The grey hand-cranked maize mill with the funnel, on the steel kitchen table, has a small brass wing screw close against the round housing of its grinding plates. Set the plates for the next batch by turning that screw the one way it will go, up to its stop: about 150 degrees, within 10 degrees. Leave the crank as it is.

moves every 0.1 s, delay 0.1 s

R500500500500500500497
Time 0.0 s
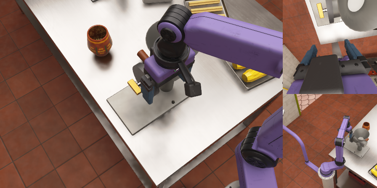C563 R513642327500600500581500558094e571582293

R496501501500497497500
R489501502501493491493
R482502503501489485500
R477504504501485480495
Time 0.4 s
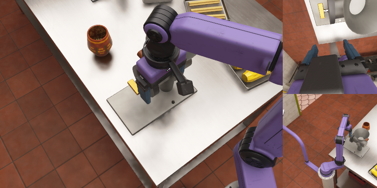C563 R509643327509600501576492564087e566582295

R475506505501482476500
R476506505501481475495
R478507506500481476500
R480508506498481476495
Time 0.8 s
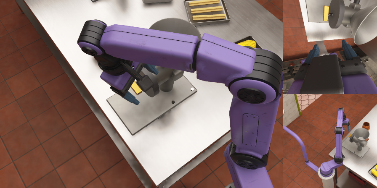C563 R499645330542590509549469581077e541586302

R482509506498482475500
R483511506498482475496
R485513506497482475500
R486514506496483474500
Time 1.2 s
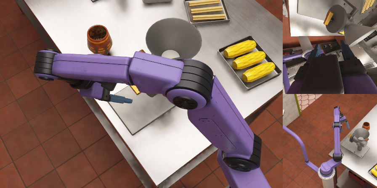C563 R491649332569569521511461591068e518595303

R487516506496484474500e458521493
R489519505496484474500e460518489
R490522504496484474500e463521489
R491524505496484474500e466526491
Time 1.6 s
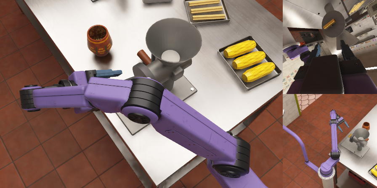C563 R486657335584540537473470592068e499604301

R493527505496485474500
R495530504496487474500
R497528503497489478500
R499521501498492484500
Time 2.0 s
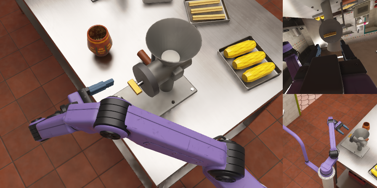C563 R483669337584508553447492585068e486618298

R499513501498495491500
hold
hold
R503500501
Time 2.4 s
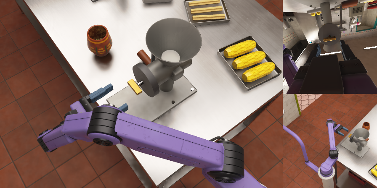C563 R482674337581500559441501581068e481624296

R514499509
R524499517
R528499520
R526500518500500500460
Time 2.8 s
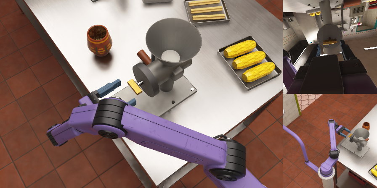C563 R490674342581500559441501581068e484622299

R517500512500500500460
R507500505500500500460
R502500501500501500460
R502500501500501500490
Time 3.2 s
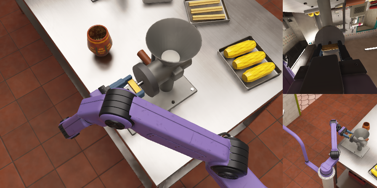C563 R495674346581500559441500581052e488619303

R502500501500500500490
R502500501500500500490
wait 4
R502500501508500505500
R502500501516500511500
R502500501523500517500
R502500501529500521500
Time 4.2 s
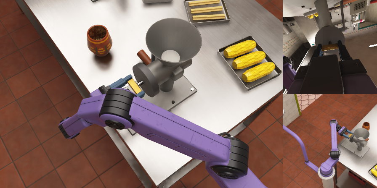C563 R495674346581500559442486580052e488619303

R502500501532500523500
R502500501532500524500
R502500502532500524500
R502499502532500524500
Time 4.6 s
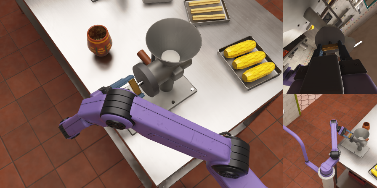C563 R496674346581500559455436562052e488619303

R502499502532500523500
R502499502532500524500
R502499502532500524500
R502499502532500524500
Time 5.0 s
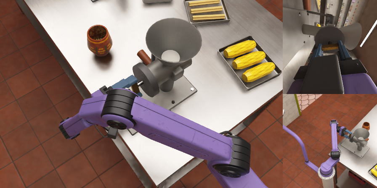C563 R496674346581500559484404522052e489620303

R502499502532501524500
R502498502532500524500e506502503
R502498502532500524500
R502498502532500524500
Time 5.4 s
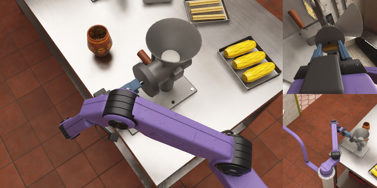C563 R496674346581500559518405475052e490621304

R502498502532500524500
R502498502531500523500
R502498502525500519500
R502497502517500513500
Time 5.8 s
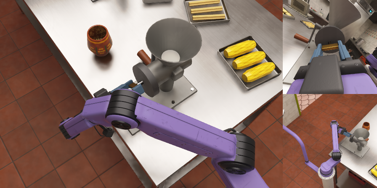C563 R496674346581500559546438436052e490621304

R502497502509500507500
hold
hold
R500500500500500500500
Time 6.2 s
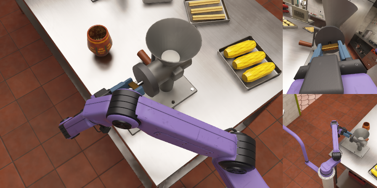C563 R496674346581500558551452429052e491622304

hold
hold
hold
R500500500500500500516
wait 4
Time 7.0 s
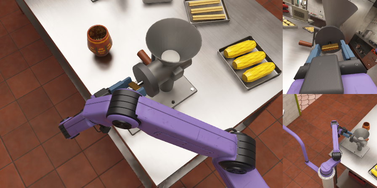C563 R496674346581500558551452429068e491622304

hold
R500500499500500500506
R493499494503500502500
R485498487
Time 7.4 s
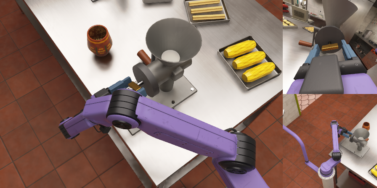C563 R495674346581500558551453428074e491622304

R480497476501500501500
R478496465e482498475
R483495464e482493473
R492495469e488491477
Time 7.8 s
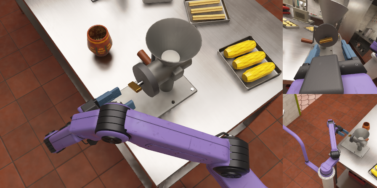C563 R486673334581500559552455428074e485622297

R499497482e495494486
R500499493
hold
hold
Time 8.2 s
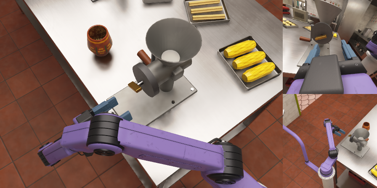C563 R485671327581500558552455428074e482619290

hold
hold
hold
hold
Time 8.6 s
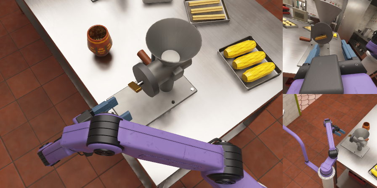C563 R485671327581500558552455428074e482620290

hold
hold
hold
hold
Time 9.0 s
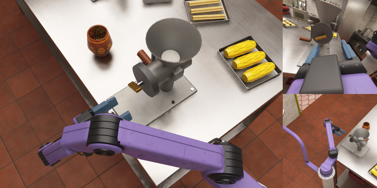C563 R485671327581500558552455428074e482620290

done
